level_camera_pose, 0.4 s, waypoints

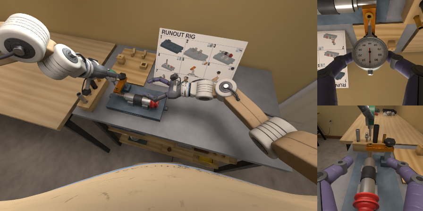R -45 465 365, -95 21 22, 22 0 97, 57, tips 0 -37 146, 0 36 147. L -203 415 398, 16 79 59, -96 -1 27, 46, tips 0 32 145, 0 -31 146. Base. Head -1 59. Camera 1461, 0 86 51, 100 0 0
R489616341405521522522500597057t500500500i500500500 L449604349516579559404499527046t500500500i500500500 B500500500 E500500

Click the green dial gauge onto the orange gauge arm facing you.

R489616341405521522522500597058 L449609349516579559404499527032t500470489i500543481
